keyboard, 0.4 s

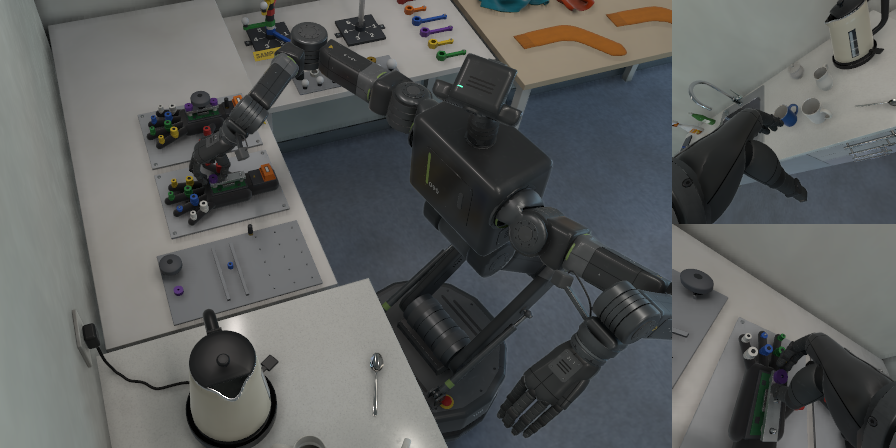R -265 1313 1178, 0 100 1, -100 0 -9, 27, tips 16 26 124, 24 68 125, 7 68 125, -10 40 65, -22 40 57. L 357 1052 480, 0 100 0, 83 0 55, 96, tips 15 12 123, 21 -106 124, 4 -106 125, -13 -107 122, -28 -104 102. Base. Camera 2250, 3 78 62, 100 -4 0

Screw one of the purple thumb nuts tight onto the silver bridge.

R> a1 w1 q34 x1 thumb -3 3 0 index 1 -1 0 middle 0 -3 0 little 0 0 2 B 0 0 -0.1
